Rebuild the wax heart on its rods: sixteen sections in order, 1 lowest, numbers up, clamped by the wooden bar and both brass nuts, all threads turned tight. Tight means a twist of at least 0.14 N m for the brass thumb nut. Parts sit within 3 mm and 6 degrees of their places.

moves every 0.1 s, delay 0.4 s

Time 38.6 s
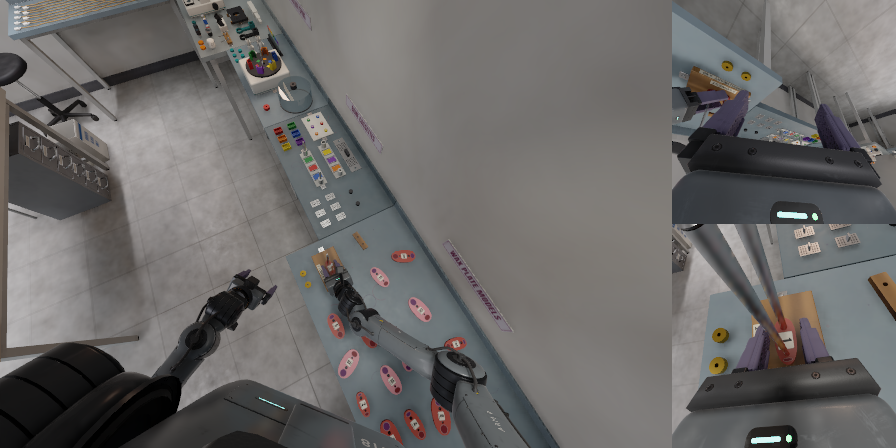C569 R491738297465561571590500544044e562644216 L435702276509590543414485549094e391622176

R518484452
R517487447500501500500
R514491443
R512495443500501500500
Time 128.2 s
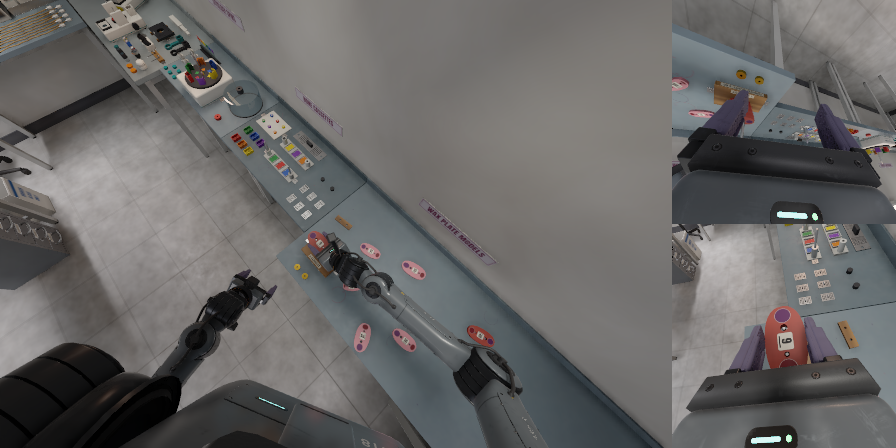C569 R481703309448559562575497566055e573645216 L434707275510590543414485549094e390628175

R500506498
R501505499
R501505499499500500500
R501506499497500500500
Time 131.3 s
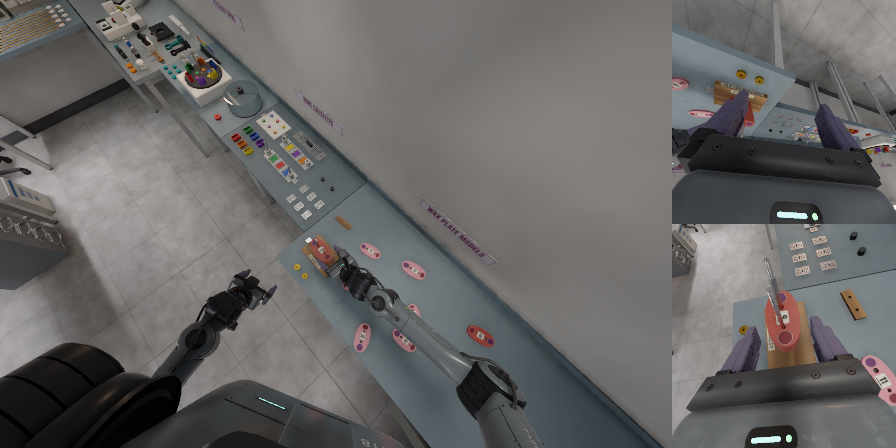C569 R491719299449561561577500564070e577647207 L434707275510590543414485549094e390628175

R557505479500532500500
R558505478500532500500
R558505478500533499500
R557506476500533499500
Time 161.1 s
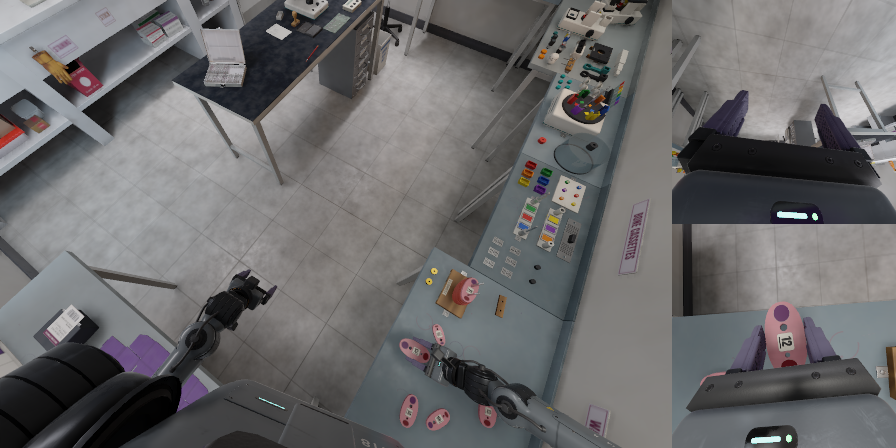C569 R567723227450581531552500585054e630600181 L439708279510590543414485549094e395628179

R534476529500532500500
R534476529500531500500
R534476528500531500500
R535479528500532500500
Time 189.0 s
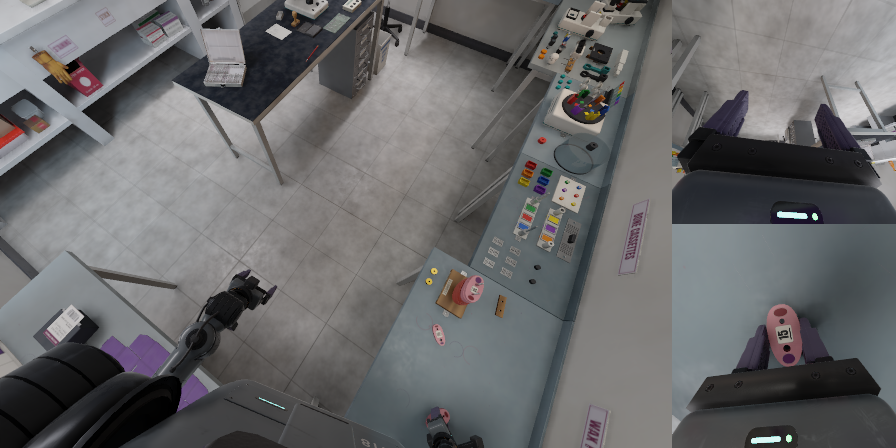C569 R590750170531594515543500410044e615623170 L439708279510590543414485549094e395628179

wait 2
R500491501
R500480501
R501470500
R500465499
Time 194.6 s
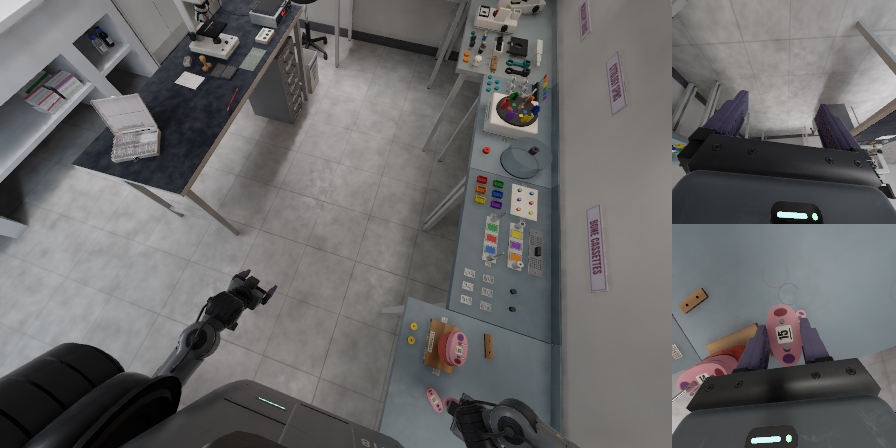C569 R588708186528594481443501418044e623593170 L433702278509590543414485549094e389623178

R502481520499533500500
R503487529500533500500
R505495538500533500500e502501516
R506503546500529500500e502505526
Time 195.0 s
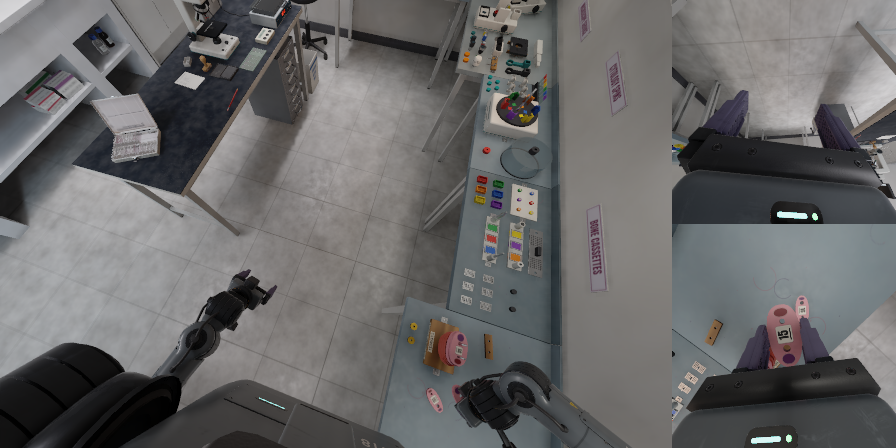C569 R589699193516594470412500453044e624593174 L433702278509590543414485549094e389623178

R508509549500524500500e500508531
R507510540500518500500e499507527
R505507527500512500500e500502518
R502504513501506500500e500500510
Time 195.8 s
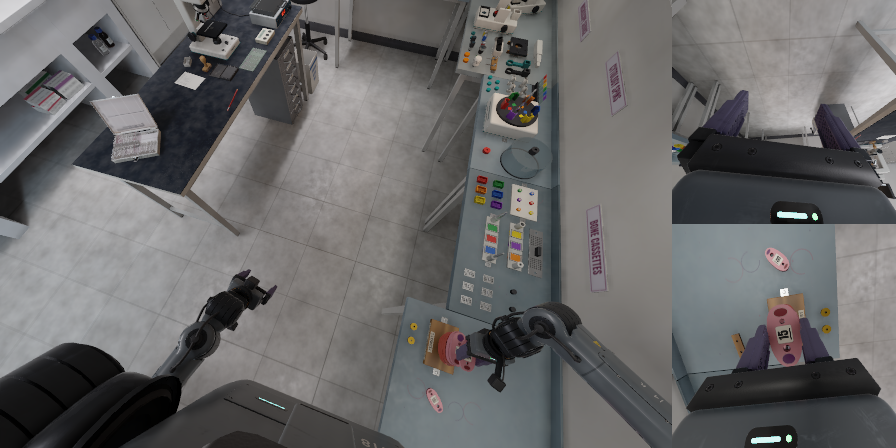C569 R593697223489594467405500530044e625594189 L433703278509590543414485549094e389623178

R501501500
R501502499499500500500
R501504499e500500504
R500505500e501498505
R500505500501500498500
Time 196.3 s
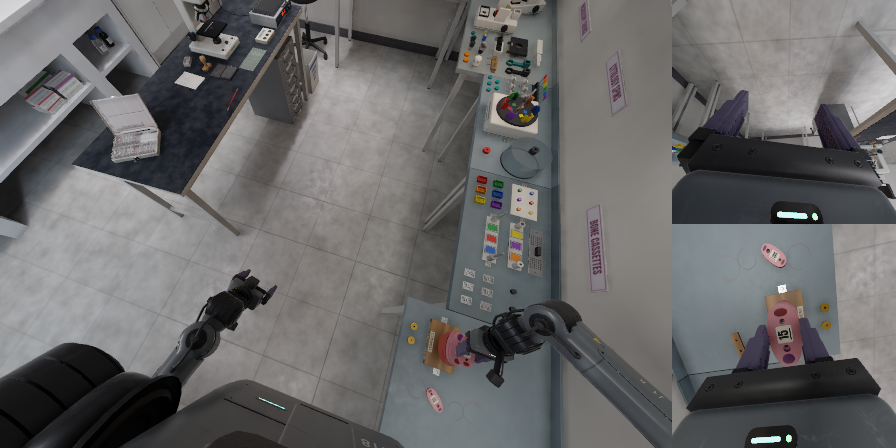C569 R593697224489594468405500532044e625594190 L433702278509590543414485549094e389623178

R499505500502500497500
R499505499502500496500
R499505499502500496500
R499505499502500496500
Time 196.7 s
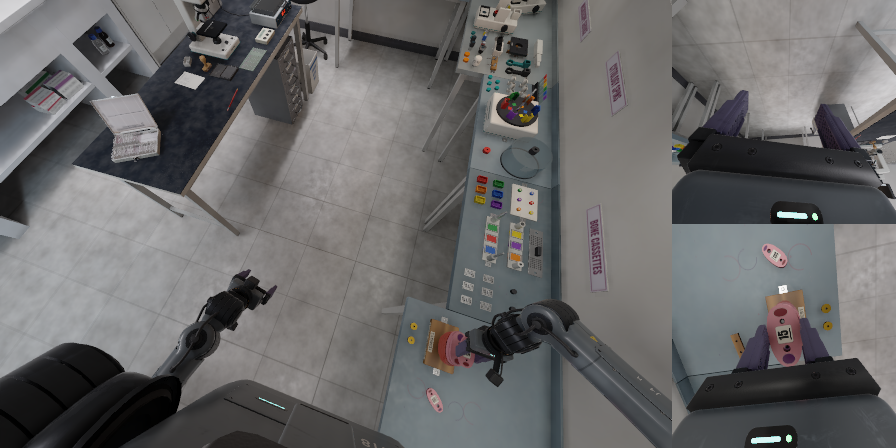C569 R593699224489594467405500532044e625594191 L433702278509590543414485549094e389623178

R499506499502500497500
R499506499
R499505499
R499505499499500500500
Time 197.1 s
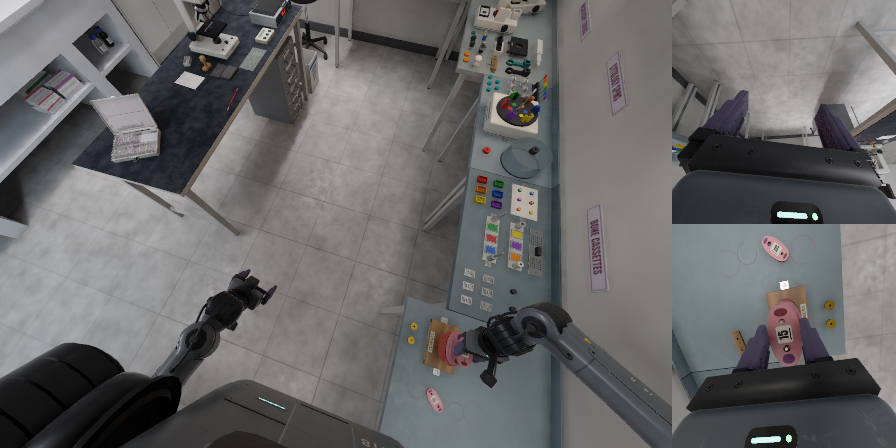C569 R593701223494595469405504532044e625594191 L433702278509590543414485549094e389623178

R499506499
R500506499498500503500
R500505500498500505500
R500503500499500504500
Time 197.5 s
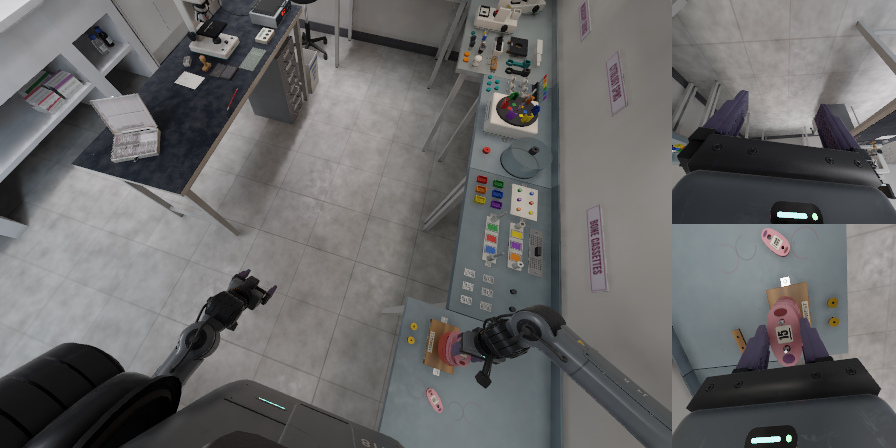C569 R593703223497596472406507532044e625595191 L433702278509590543414485549094e389623178

hold
hold
R500505500499500502500
R500510500498500504515
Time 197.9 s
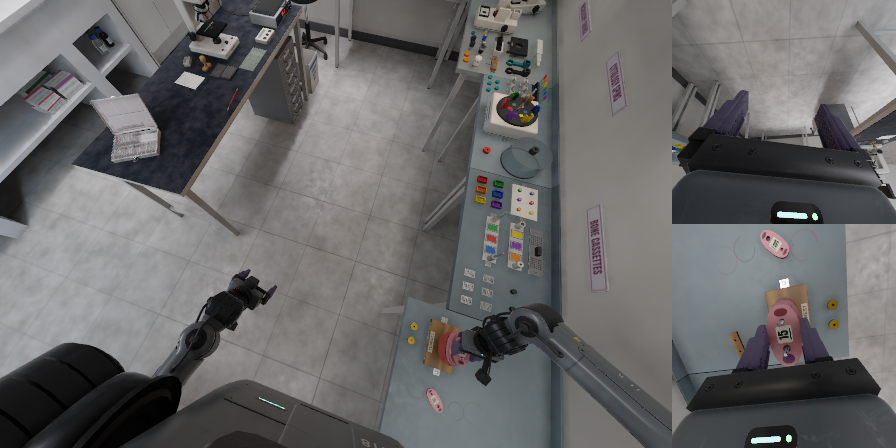C569 R593705223495595470405505532044e624597192 L433702278509590543414485549094e389623178

R500508500
hold
hold
hold
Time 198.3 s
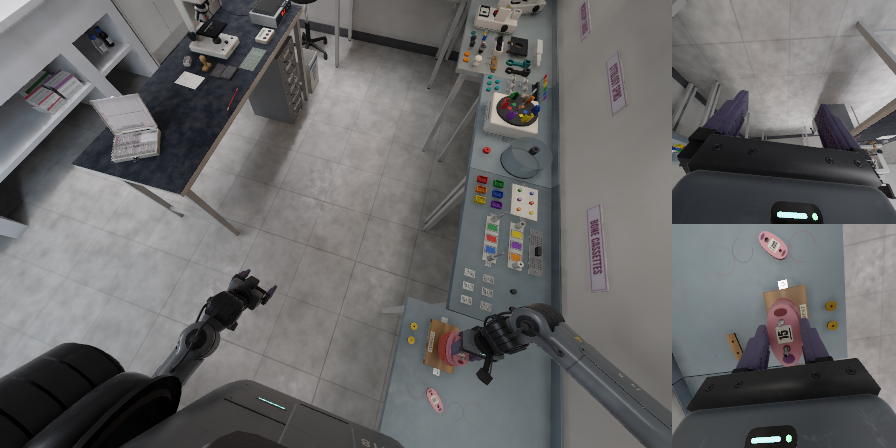C569 R593707223491595469405502532044e624597193 L433702278509590543414485549094e389623178

hold
hold
hold
R501489505499500500500
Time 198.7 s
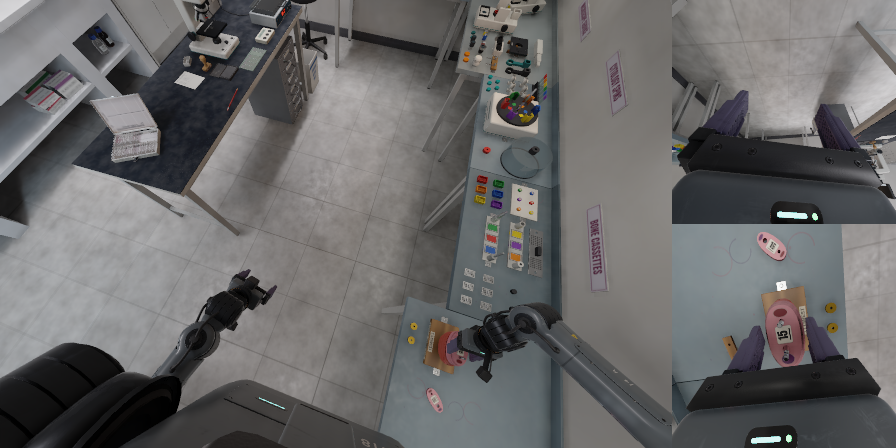C569 R593709223489594468405500532059e623598193 L433702278509590543414485549094e389623178

R503477508
R503464504500496500500e507480498
R500456493500491500500e510470495
R494465473500484500500e509471486
R489482455500478500496
R486505447499476500500
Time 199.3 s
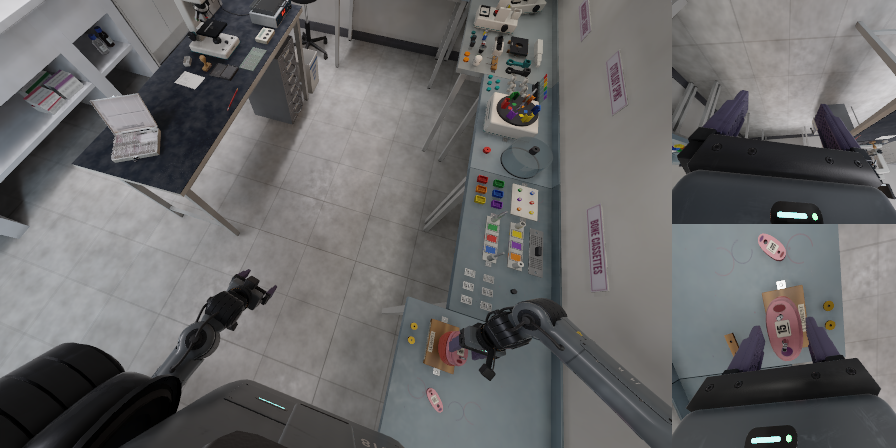C569 R594704225489594467405500532059e624596194 L433702278509590543414485549094e389623178

R487524450499478500500
R488538458500481501500
R490545463500483501500
R492548466500484500500
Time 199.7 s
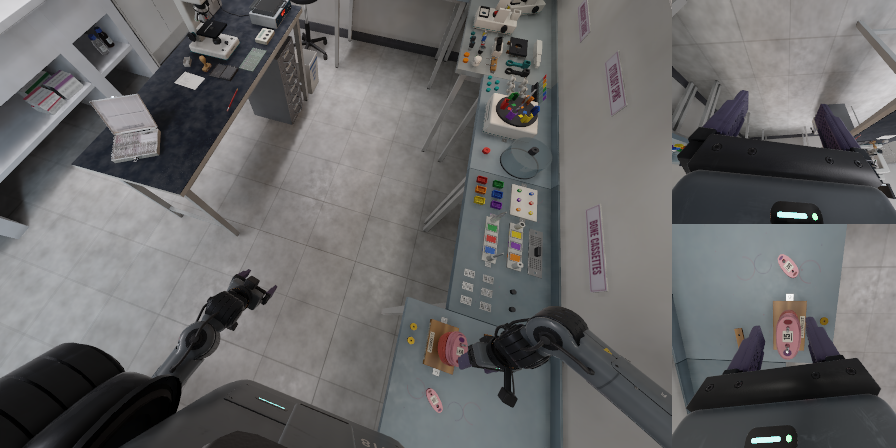C569 R592690218496594467401500514059e627586188 L433702278509590543414485549094e389623178

R492549469501486500500
R493547473501488500500e491524504
R494542477501489500500e490523507
R496532484501492500500
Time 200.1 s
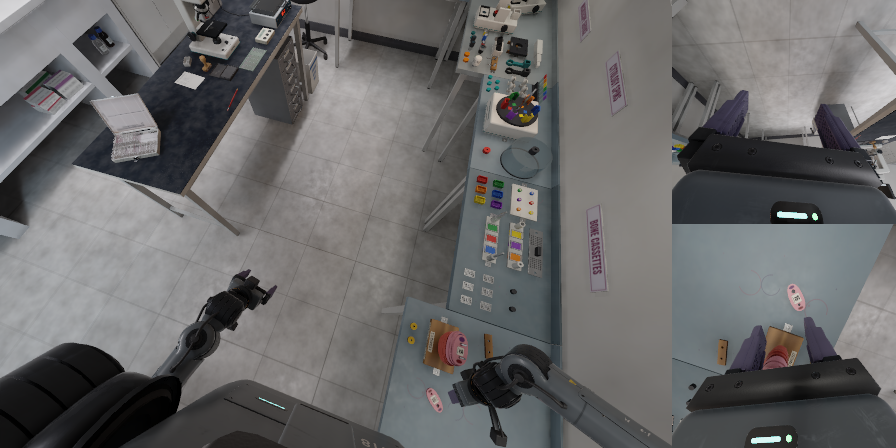C569 R587705195507594466402500479055e626592184 L433702278509590543414485549094e389623178

R497521489500495500500
R499510495
hold
hold
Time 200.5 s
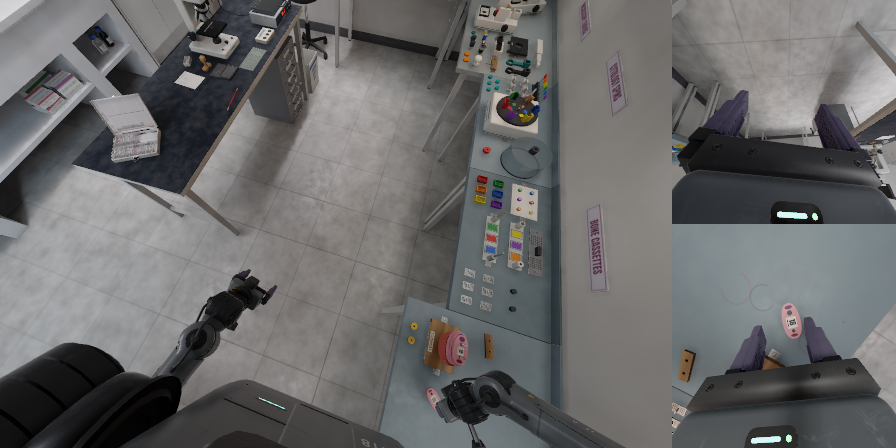C569 R584725183514594468408500460055e622602186 L433702278509590543414485549094e389623178

hold
R499509500
R499519500
R499524500
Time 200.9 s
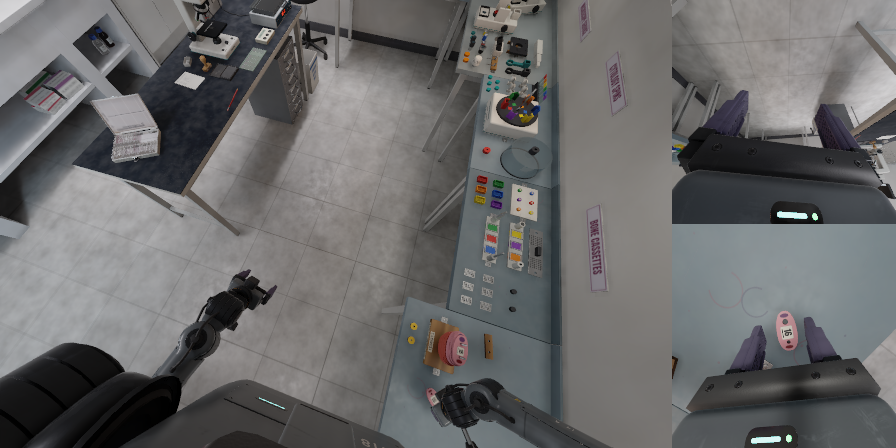C569 R583731180515594469410500456055e620606186 L433703278509590543414485549094e390623178

R500525501500500500460
R500521500500500500460
R500514500501500500460
R500507500500500500460
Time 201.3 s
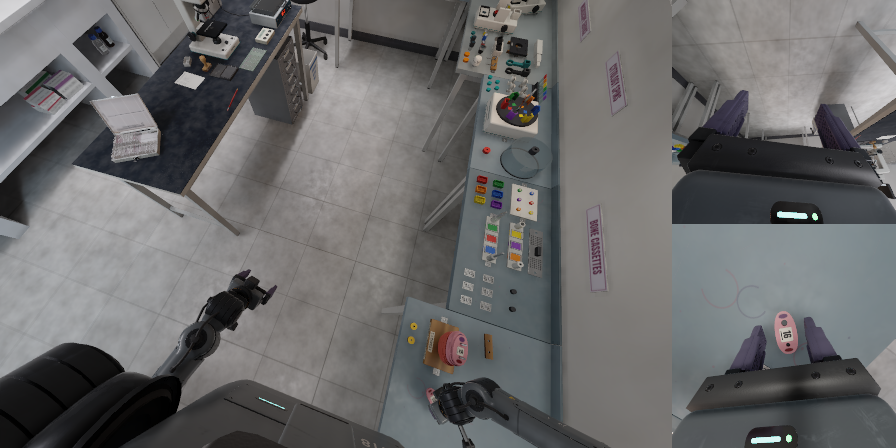C569 R583737180515594469410500456055e618609187 L433703278509590543414485549094e389623178

R501502500500500500463
hold
hold
hold
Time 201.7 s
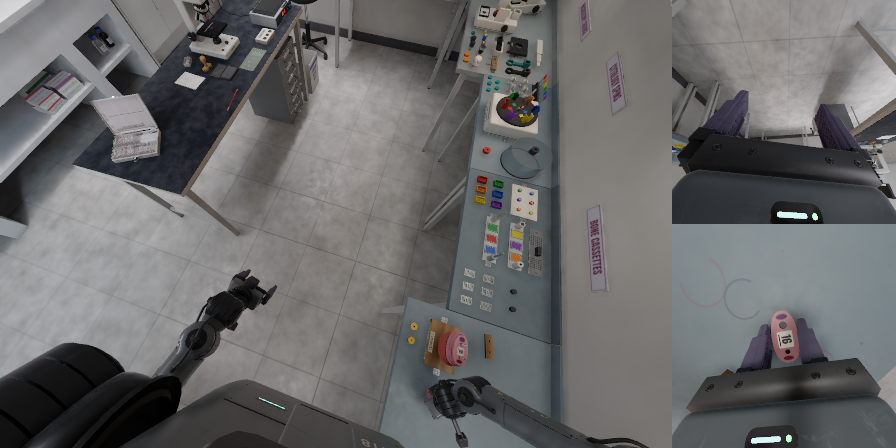C569 R583744180515594469410500456036e614615189 L433702278509590543414485549094e390623178

hold
R501490500500499500500
R501476501500497500500
R503461504500491500500
R504453507500483500500e516472496
R504459510500475500500
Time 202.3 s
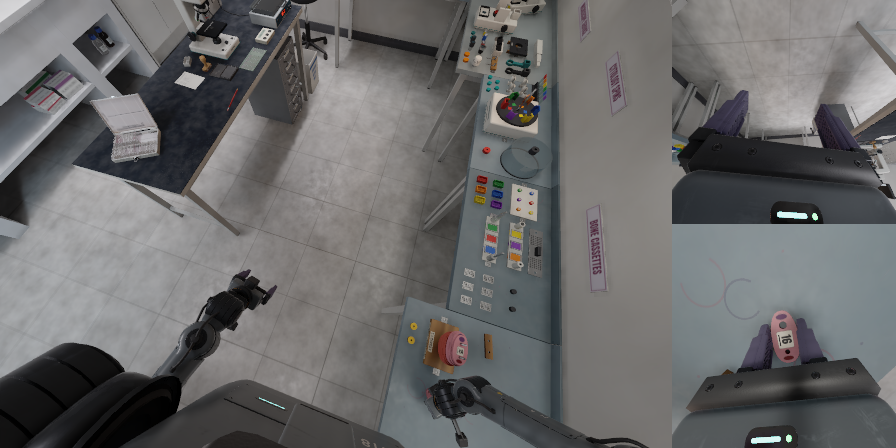C569 R582744180515594470410500456036e614615189 L433703278509590543414485549094e389623178

R505469512500470500500
R505475513499468500500
R505478513500468499500
R504479514500468499500
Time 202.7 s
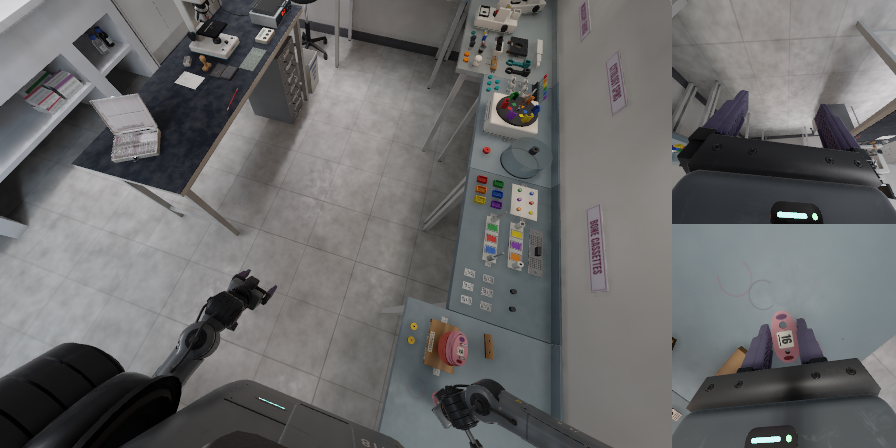C569 R584727183520594473420500440036e620605186 L433702278509590543414485549094e389623178

R504479513500468500500
R504481513500470500500e507477492
R504482512500472500500e506477493
R502483513501473500500
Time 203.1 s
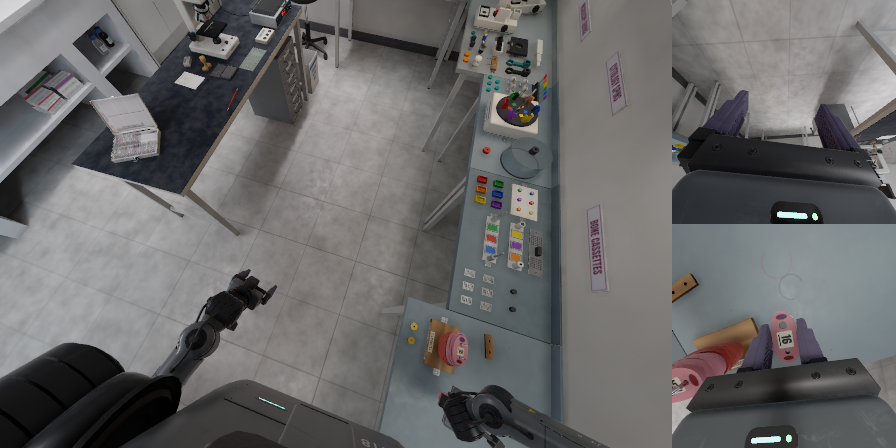C569 R586716188531594485458500409036e623598185 L433702278509590543414485549094e389623178

R502483512501473501500
R503482512500473500500
R503481514500471500500
R502481515501469500500e496484466
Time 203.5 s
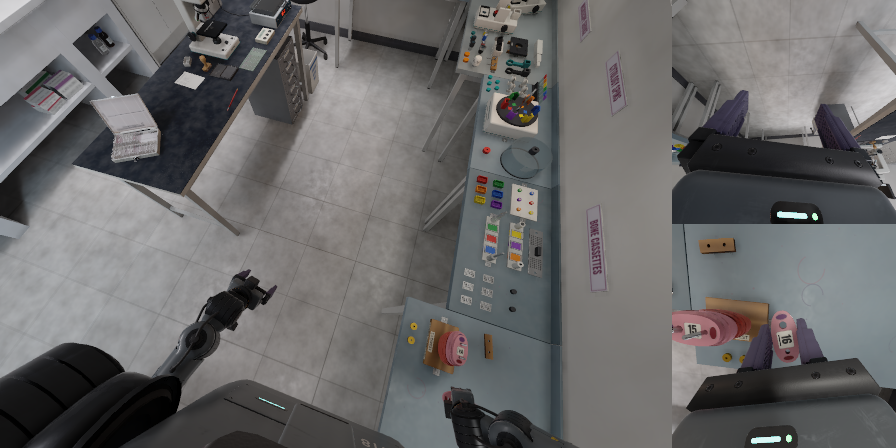C569 R587708194534594500501499400036e626589182 L433702278509590543414485549094e389623178

R503481515501468500500e494481466
R504482518501468500500
R506488529501468500500
R509496538500468500500
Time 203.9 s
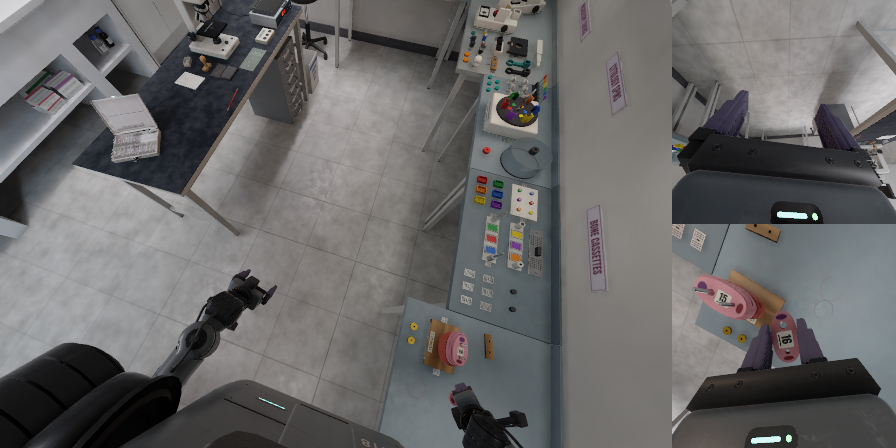C569 R588699199531594513542499409036e627581174 L433702278509590543414485549094e389623178

R511505545500472500500
R511509545500478500500
R508509535500484500500
R506506523500490500500
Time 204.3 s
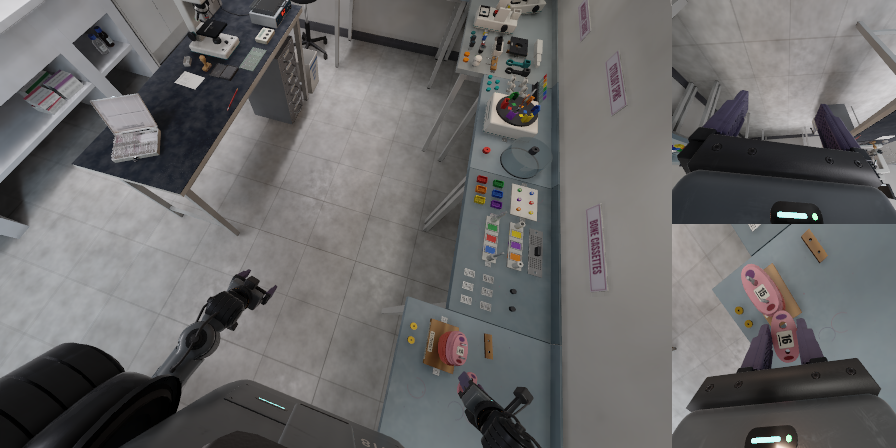C569 R590693209521594527579500439036e625572161 L433703278509590543414485549094e389623178

R503503510
R501501503500499500500
hold
hold
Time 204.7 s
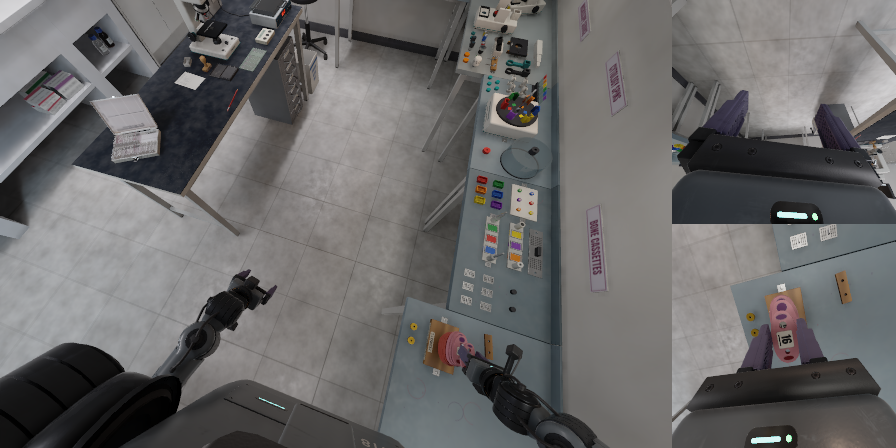C569 R594697227512594532594500466036e626574166 L433703278509590543414485549094e389623178

hold
R499501500
R499502499
R500504499
R500505500
R500505500500500498500
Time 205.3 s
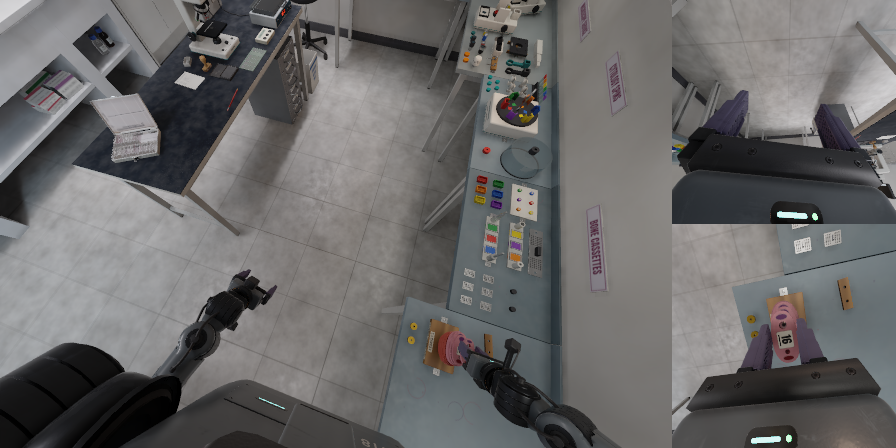C569 R595697228511594532595500468036e627575168 L433703278509590543414485549094e389623178

R500505500501500497500
R499505500502500496500
R499505499502500496500
R499505499502500496500
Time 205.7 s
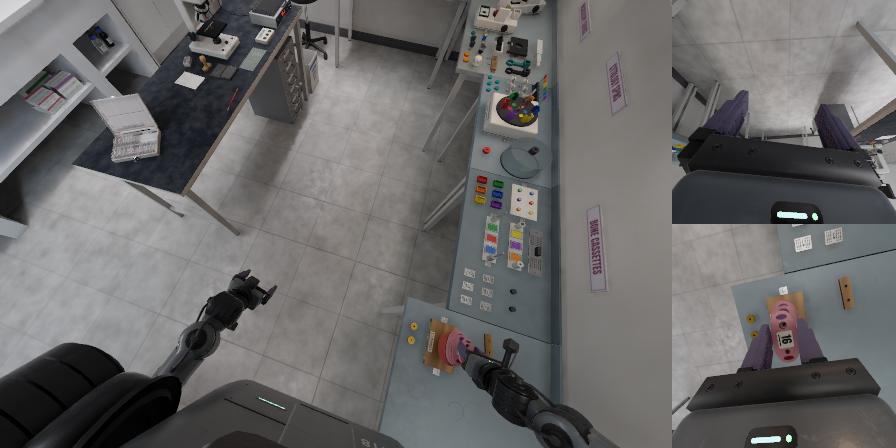C569 R595699228511594532595500468036e627576169 L433703278509590543414485549094e389623178

R499505500502500497500e499508501
R499505500
R499505500
R499505500
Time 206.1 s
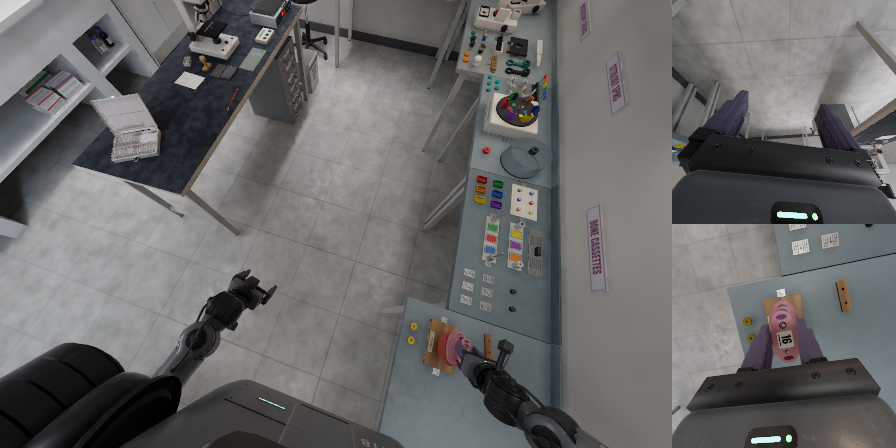C569 R595701228516593534595495468036e627578172 L433703278509590543414485549094e389623178

R499505500500500501500
R499506501499500503500
R500505501498500504500
R500503501498500503500
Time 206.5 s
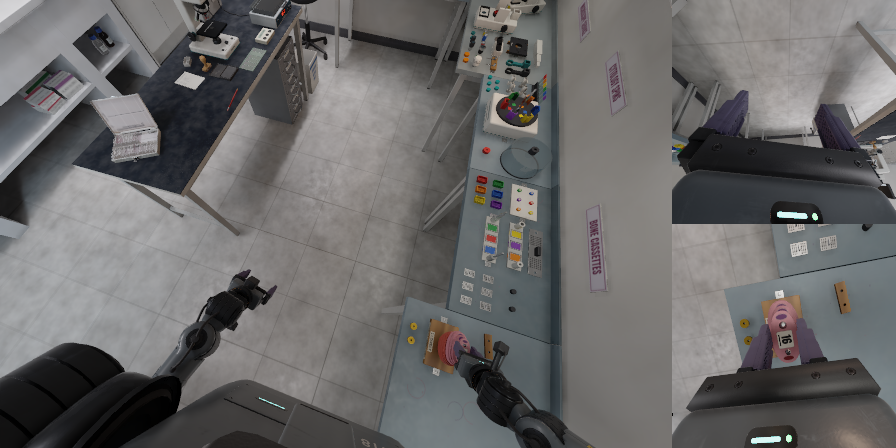C569 R595703228519591536594493468036e627581173 L433703278509590543414485549094e389623178

R500501500
hold
hold
R500502500499500502500
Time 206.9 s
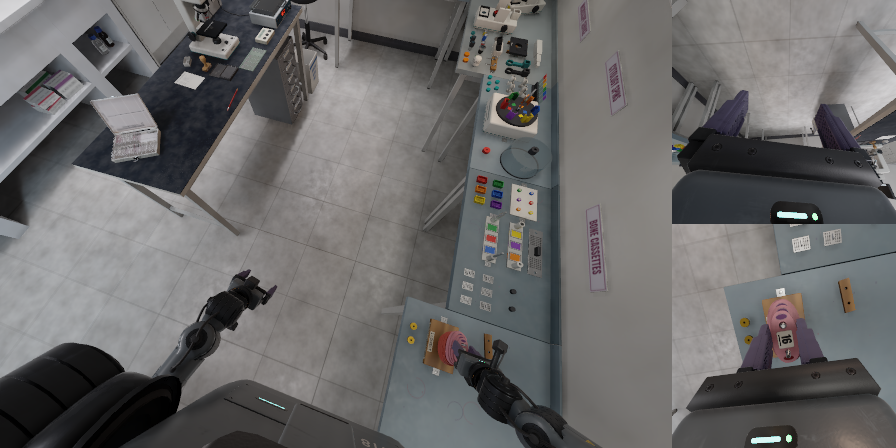C569 R595705228516593534595496468036e627582174 L433703278509590543414485549094e389623178

R500503500498500504515
hold
hold
R500500500500500501500
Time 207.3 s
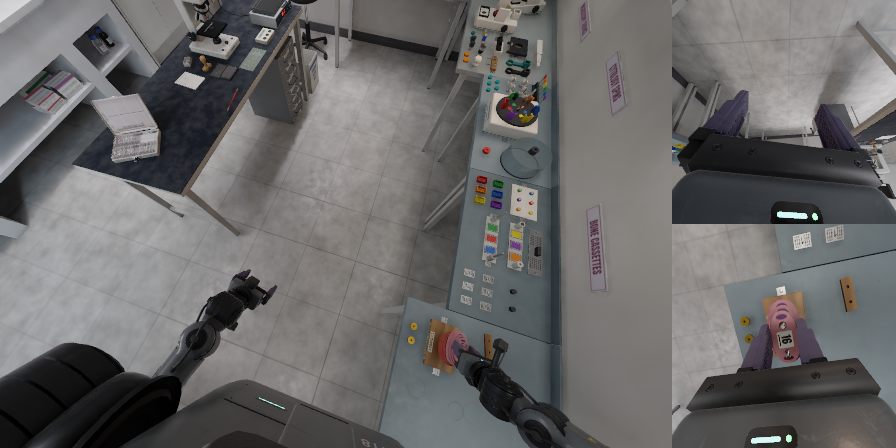C569 R595706228515593534595496468036e627582174 L433703278509590543414485549094e390623178

hold
hold
hold
hold
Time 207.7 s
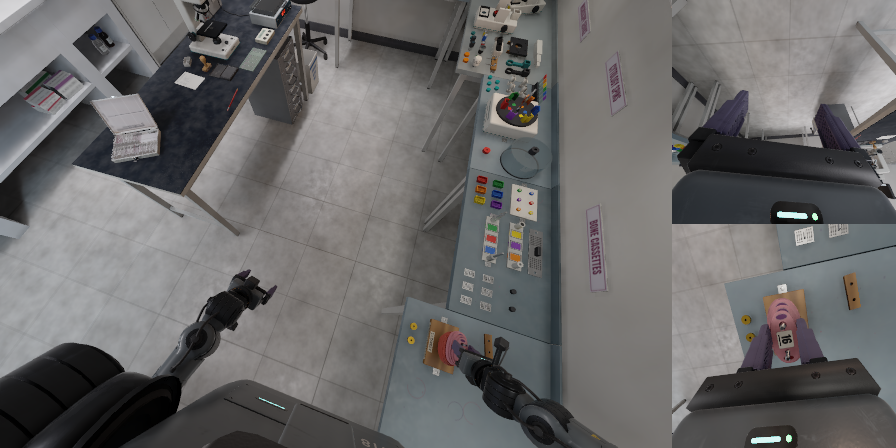C569 R595706228511594532595499468040e627581174 L433703278509590543414485549094e389623178

R499491495
R499479490
R505468487
R515462489500499500500
R532470496500497500500
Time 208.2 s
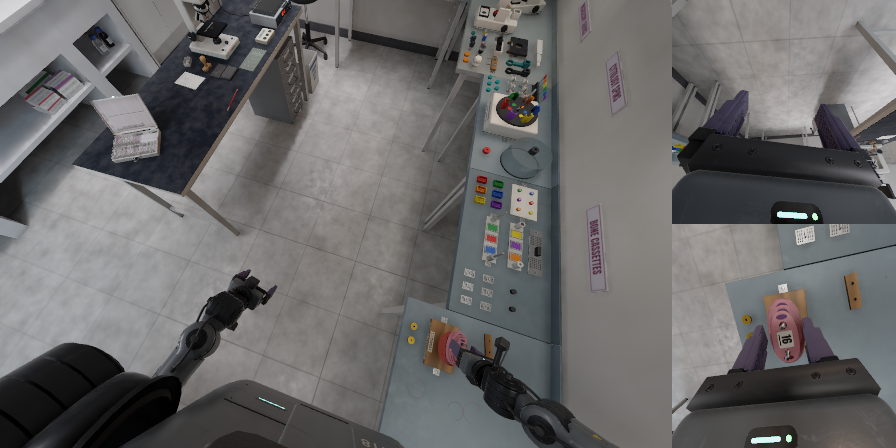C569 R595706228511594532595500468051e627581174 L433703278509590543414485549094e390623178

R545485502500495500492
R549508505500495500500
R546527505500496500500
R538540505500497500500
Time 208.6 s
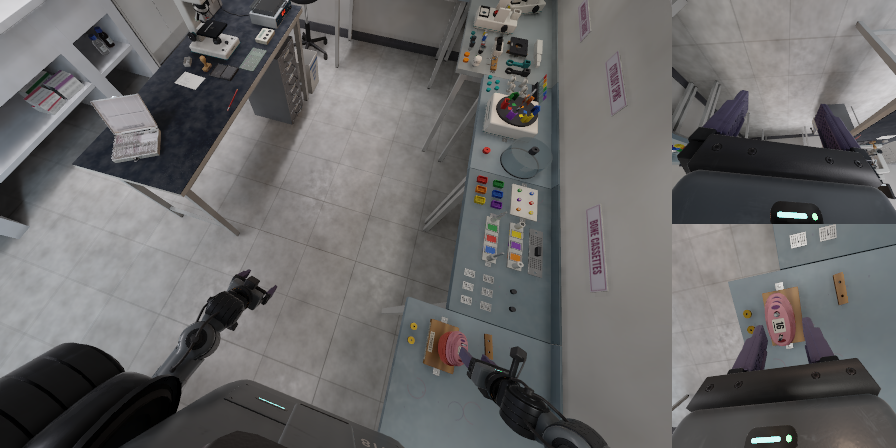C569 R597693223511594532595500469051e625570162 L433703278509590543414485549094e390623178

R533546504500498500500
R530549502500498500500
R528549502500498499500
R524546501500498499500
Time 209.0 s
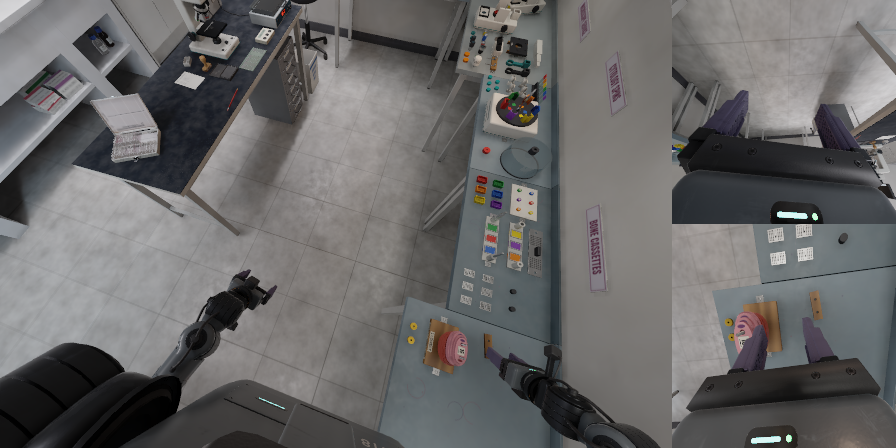C569 R617695225508594533597500475051e624567160 L433703278509590543414485549094e389623178

R520540501500498500500e497532528
R515530501e496524522
R510520501500499499500e497517516
R505510499e498509507
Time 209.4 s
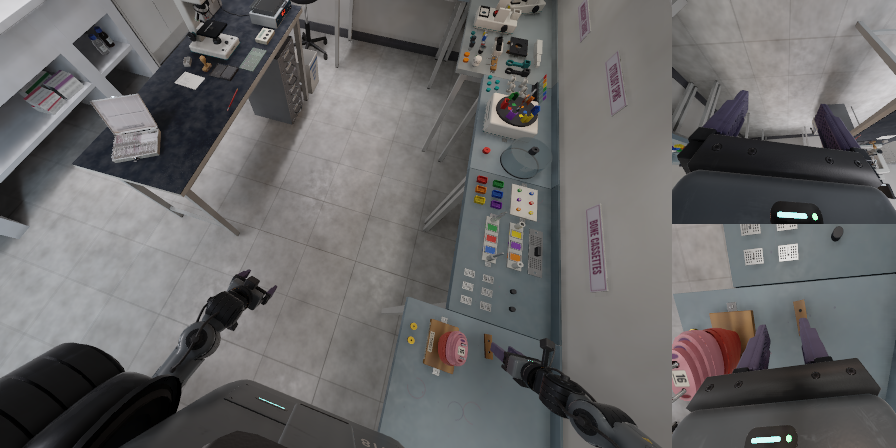C569 R631717226507594533598500479043e627581174 L433703278509590543414485549094e390623178

R502502500
hold
hold
R499509500
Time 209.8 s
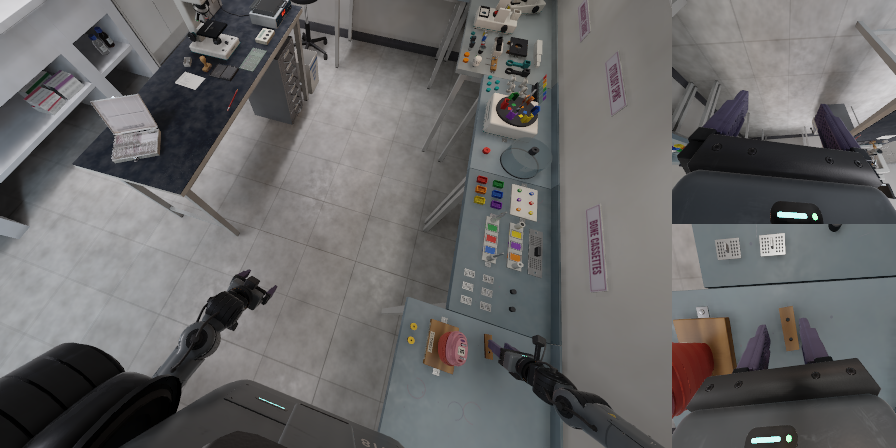C569 R638731227506594533598500481043e626592183 L433703278509590543414485549094e390623178

R500519500
R500525500
R500525500501500500460
R500521500500500500460
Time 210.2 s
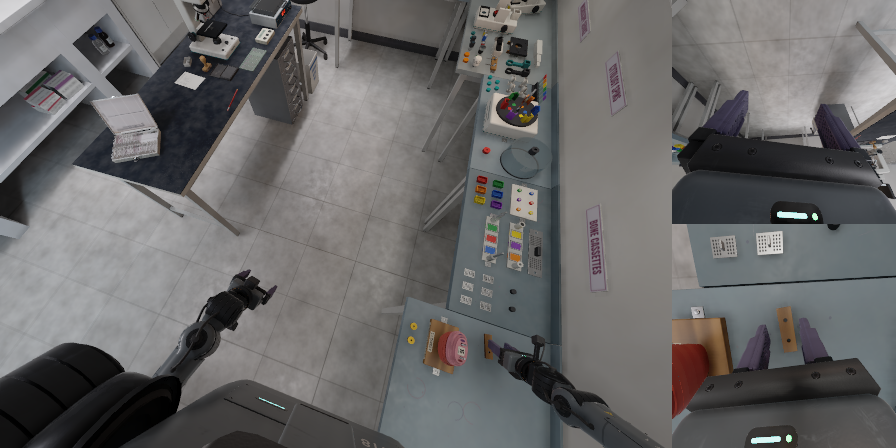C569 R638731227506594533598500481043e625593184 L433703278509590543414485549094e390623178

R500515500500501500460
R501507500
R500502499500500499467
hold
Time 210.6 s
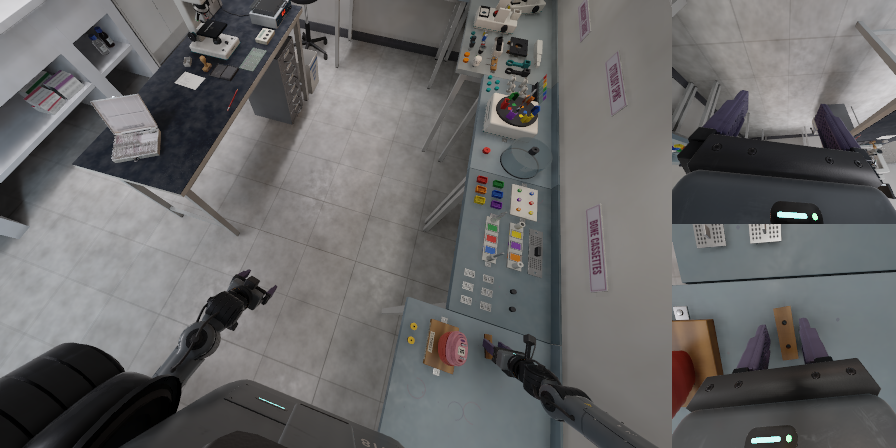C569 R638741227506594534598500481043e622602188 L433703278509590543414485549094e390623178

hold
hold
hold
hold
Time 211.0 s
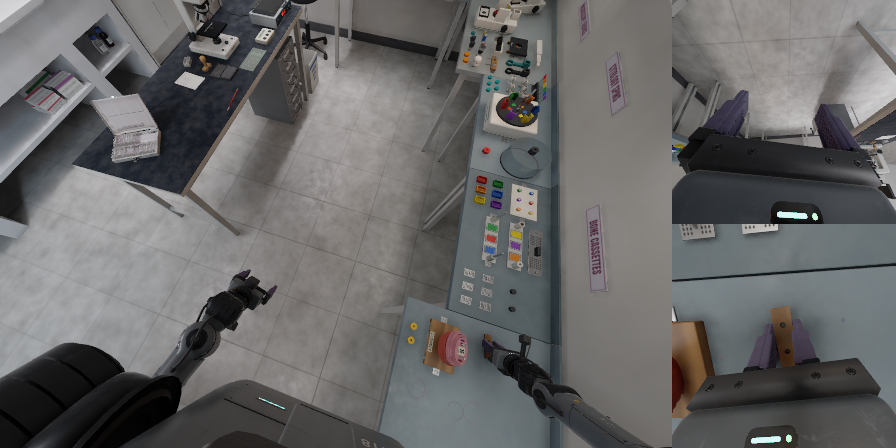C569 R639745226506594534598500481025e620606190 L433703278509590543414485549094e389623178

hold
R499491500
R498479500
R498465500
R493455500
R487450500500501501500
R482449500
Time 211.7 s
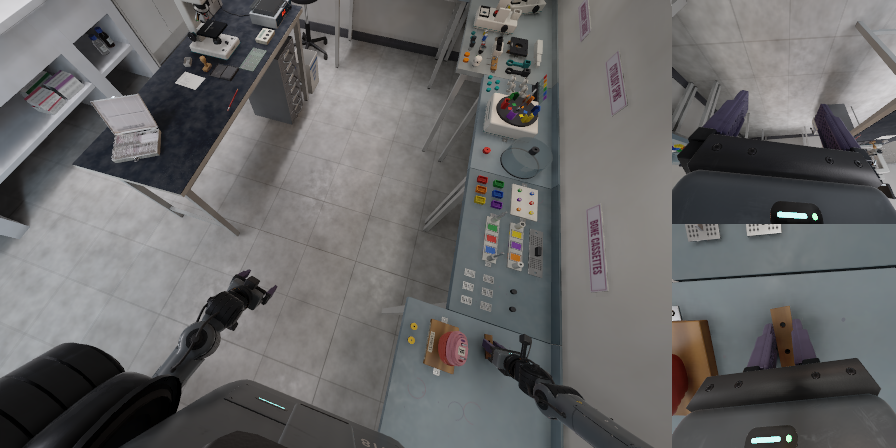C569 R638742227507594534598500481025e621604189 L432703278509590543414485549094e390623178

R478449501500502501500
R474450502
R471452501500502500500
R468456501500503500500
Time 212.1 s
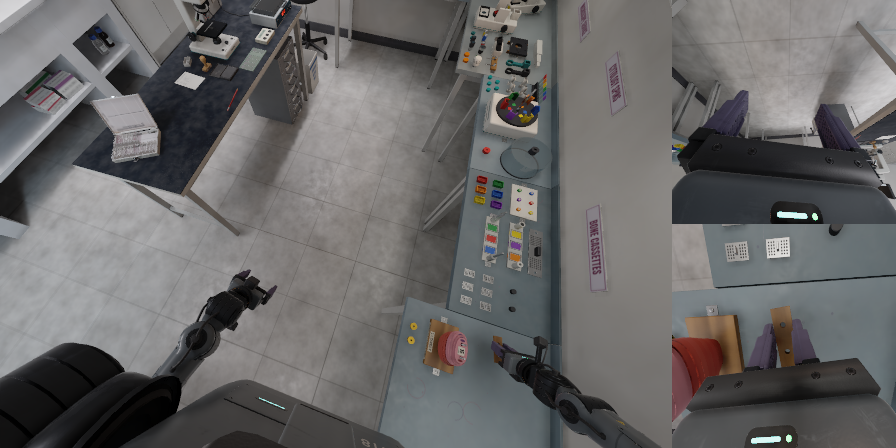C569 R634722226507594533598500480025e626588179 L433703278509590543414485549094e389623178

R459470501500503500500
R452485502500504501500
R451499502500504501500
R457507502500504500500
